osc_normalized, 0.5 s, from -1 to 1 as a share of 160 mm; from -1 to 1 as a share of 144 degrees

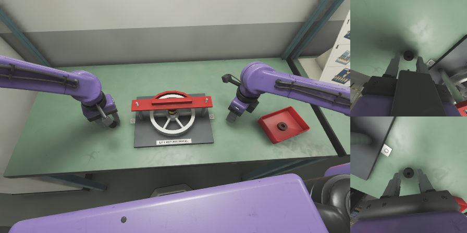R 392 -288 38, 0 0 -100, 65 -76 0, 46. L 439 190 39, 0 0 -100, 29 -96 0, 46. Base. Head -9 61. Camera 114 -10 597, 48 -8 -87, -16 -99 0

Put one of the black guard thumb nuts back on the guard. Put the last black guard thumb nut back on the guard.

[-0.005, -0.001, -0.094, 0.000, 0.000, 0.000, 0.02, 0.002, -0.002, -0.092, 0.000, 0.000, 0.000, 0.01, 0.000, 0.000, 0.000, 0.000, 0.000]
